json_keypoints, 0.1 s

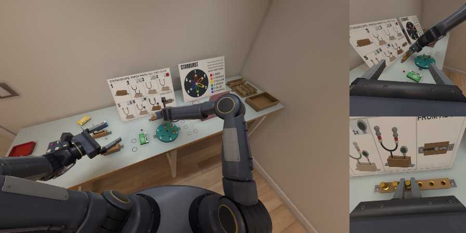R 642 89 43, 68 27 -69, 37 -93 0, 14. L 367 301 204, 77 -59 -24, -63 -77 -12, 110. Base. Camera 51 1 673, 66 -1 -75, -1 -100 0
{"right": {"points": [560.5, 56.7, 125.4, 635.3, 104.7, 43.0, 647.9, 73.2, 43.0]}, "left": {"points": [274.8, 371.5, 231.9, 326.7, 250.6, 195.6, 408.1, 350.6, 211.5]}, "base": [0.0, 0.0, 0.000]}

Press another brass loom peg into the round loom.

{"right": {"points": [560.5, 56.4, 132.3, 637.9, 98.1, 50.0, 645.3, 79.5, 50.0]}, "left": {"points": [274.8, 371.4, 231.7, 326.8, 250.6, 195.4, 408.2, 350.6, 211.5]}, "base": [-0.3, 0.0, 0.000]}
